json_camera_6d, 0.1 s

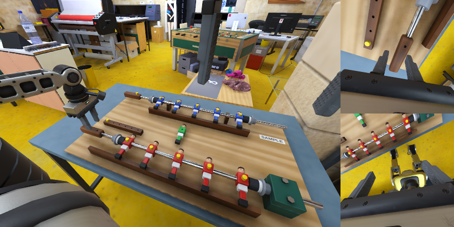R 96 -32 147, 0 78 63, 84 34 -42, 110. L -329 39 555, 1 78 63, -22 62 -76, 39. Base. Head 33 39. Camera 484, 0 -78 -63
{"right": {"position": [0.096, -0.032, 0.147], "rotation": [0.538, -0.531, 0.655, 0.843, 0.339, -0.417], "gripper": 0.110}, "left": {"position": [-0.329, 0.039, 0.555], "rotation": [0.976, 0.126, -0.176, -0.216, 0.616, -0.757], "gripper": 0.039}, "base": [0.000, 0.000, 0.000], "head": [0.568, 0.681]}

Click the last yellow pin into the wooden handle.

{"right": {"position": [0.096, -0.032, 0.147], "rotation": [0.538, -0.531, 0.655, 0.843, 0.339, -0.417], "gripper": 0.110}, "left": {"position": [-0.325, 0.025, 0.569], "rotation": [0.998, -0.054, 0.045, 0.068, 0.630, -0.774], "gripper": 0.039}, "base": [0.000, 0.000, 0.000], "head": [0.569, 0.679]}
